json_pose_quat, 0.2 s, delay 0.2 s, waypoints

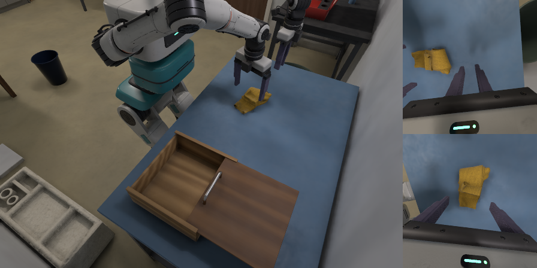R 416 68 98, 3 11 -99, 96 -28 0, 117. L 471 262 126, 0 -1 -100, 15 99 -1, 30. Base. Camera 615 -651 705, -32 54 -78, 86 51 1
{"right": {"position": [0.416, 0.068, 0.098], "rotation": [0.033, -0.799, -0.598, -0.046], "gripper": 0.117}, "left": {"position": [0.471, 0.262, 0.126], "rotation": [0.000, 0.074, 0.997, -0.005], "gripper": 0.030}, "base": [0.000, 0.000, 0.000]}

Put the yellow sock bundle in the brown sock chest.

{"right": {"position": [0.435, 0.127, 0.087], "rotation": [0.034, -0.799, -0.598, -0.050], "gripper": 0.128}, "left": {"position": [0.491, 0.326, 0.137], "rotation": [0.002, 0.048, 0.999, -0.001]}}
